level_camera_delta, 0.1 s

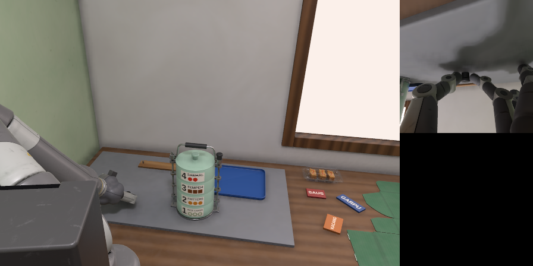R -264 738 941, 27 68 68, -90 -8 44, 15, tips 0 -22 176, 30 109 169, 0 17 179, -30 109 169. Base. Camera 777, 1 45 89, 100 -1 0

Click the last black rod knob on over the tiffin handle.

R501506500500500500485t500504499i500500500m500493498r500500500 B500500500
